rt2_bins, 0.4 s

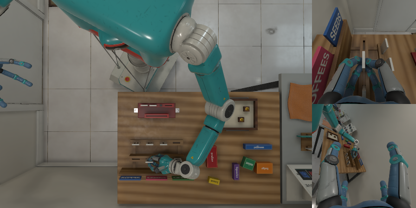R 406 -145 453, 10 98 -15, 99 -12 -10, 126, tips 0 -73 123, 72 0 123, 0 72 123, -72 0 123. L 499 371 93, 37 -67 -64, -40 -74 54, 6, tips 0 9 123, 11 0 123, 0 -11 123, -9 0 123. Base. Camera 253 265 1048, -1 -1 -100, -49 87 0

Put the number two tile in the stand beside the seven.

0 128 128 128 128 128 128 0 128 128 128 128 128 128 128 128 128 128 128 128 123 128 159 128 128 128 255 128 128 128 128 128 128 128 128 128 128 128 128 128 128 128
